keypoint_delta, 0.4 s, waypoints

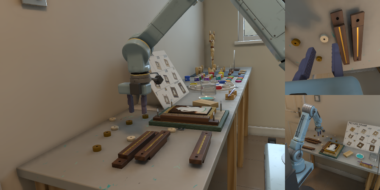R -15 204 750, 0 100 1, 87 0 -49, 37. Base. Camera 304, -1 20 98, 100 7 0

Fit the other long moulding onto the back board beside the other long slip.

R514557447499501496501500501 B500500500
